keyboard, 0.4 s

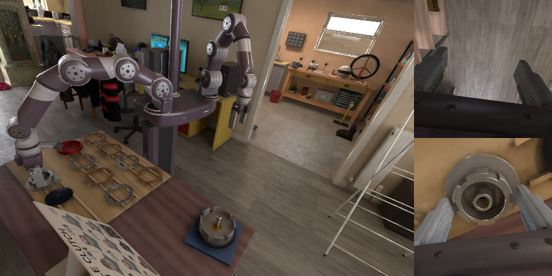R -588 625 583, 0 100 0, 60 0 -80, 90. L 221 426 899, 0 100 0, 65 0 76, 94. Base. Camera 665, 8 51 86, 99 -15 0

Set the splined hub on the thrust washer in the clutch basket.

R> f4
